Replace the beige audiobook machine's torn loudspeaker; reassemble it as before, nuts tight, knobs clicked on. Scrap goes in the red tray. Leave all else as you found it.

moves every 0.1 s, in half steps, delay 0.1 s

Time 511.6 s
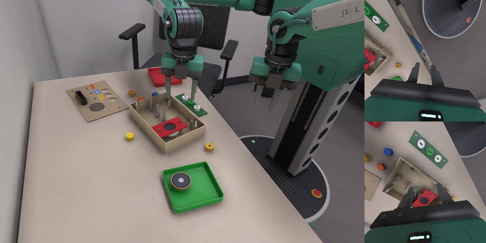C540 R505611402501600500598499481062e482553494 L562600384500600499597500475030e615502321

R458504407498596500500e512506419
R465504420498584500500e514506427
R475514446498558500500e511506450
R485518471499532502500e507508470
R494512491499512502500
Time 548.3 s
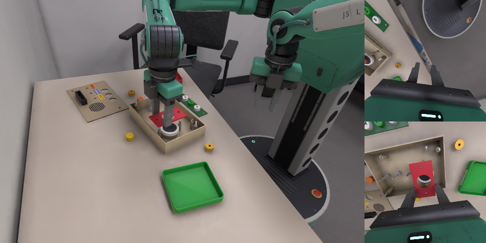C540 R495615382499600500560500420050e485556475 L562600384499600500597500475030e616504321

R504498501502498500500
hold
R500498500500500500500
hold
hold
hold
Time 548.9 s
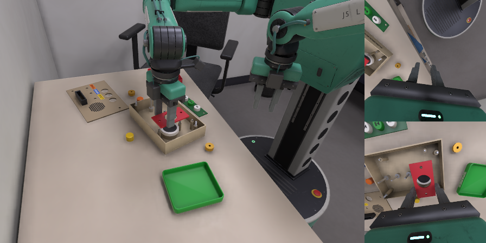C540 R496615382500600500560500420050e485556474 L562600384499600500597500475030e617504321

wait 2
R500512502
R500526502500498500500
R500534500
R502532500
R502528501
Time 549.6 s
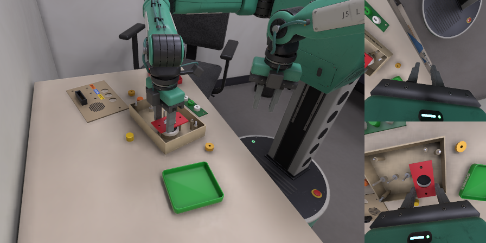C540 R495620382500600500561500421050e485558474 L562600384499600500597500475030e617504321

R502520501
R500510502
hold
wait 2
R500500502500500500510
R502500501500500500507
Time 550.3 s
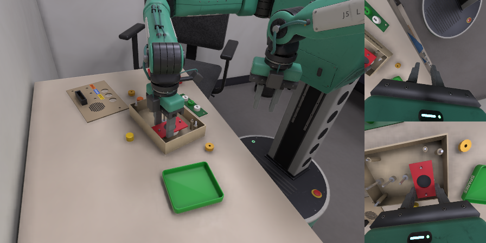C540 R496624382500600500561500421050e485561474 L562600384499600500597500475030e617504321

hold
hold
R500494500
R500482502
R503468503500498500500
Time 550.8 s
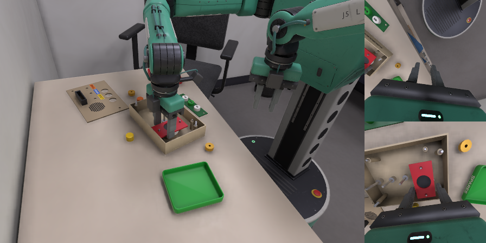C540 R496624382500600500561500421057e485561473 L562600384499600500597500475030e617504321

R506454509500492500500e497476505
R510448518500482500500e497468513
R517448537500464502500
R527458555500446500500
R536476576500426500500
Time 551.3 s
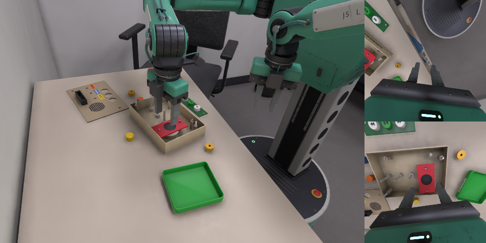C540 R497613386500600500571500430057e485555477 L562600384499600500597500475030e617504321

R542492593500410500500
R546502600502400500500e491502584
R548506600502398501500e496500579
R548512600502400501500e498508581
R547522596502404500500e502516578
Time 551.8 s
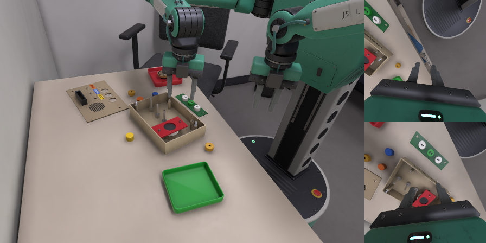C540 R508611408499600499600501502057e482554497 L562600384499600500597500475030e617504321

R537544578502422500500e502524561
R527566555502444500500e504532542
R515560529500470500500
R507542511500488500500
R503520503
